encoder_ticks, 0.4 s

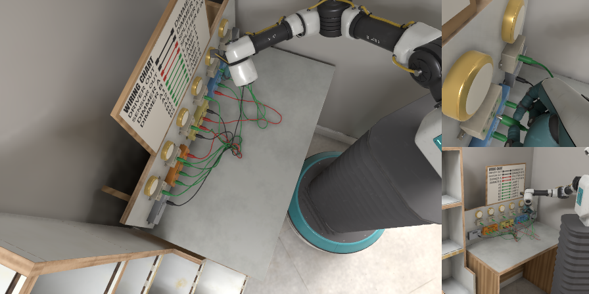R joints 0 63 86 -152 94 -34, 350 -598 946, 40 -23 -89, -75 -64 -17, 1, tips 18 34 106, 19 56 108, 7 45 62, -10 43 56, -22 42 51. Torso joints 449. Base. Camera 581 -51 1985, -8 -28 -96, -89 46 -6
2048,2766,3029,315,3119,1660,1,18,34,106,19,56,108,7,45,62,-10,43,56,-22,42,51,449,0,0,2048

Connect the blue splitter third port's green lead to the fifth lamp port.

2062,2770,3021,316,3122,1648,0,18,39,104,20,52,105,7,45,62,-10,43,55,-22,41,51,449,0,0,2048
